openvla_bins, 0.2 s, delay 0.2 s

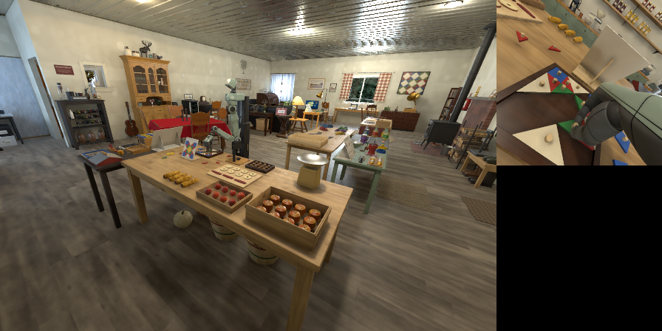R -490 -209 2332, -4 93 37, -57 29 -77, 1, tips 19 43 149, 21 72 150, 8 53 81, -13 49 72. Base. Camera 756, 3 -92 -38

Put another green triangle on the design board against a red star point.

128 127 128 128 128 128 19 128 124 128 127 132 128 128 128 130 128 128 130 128 128 128
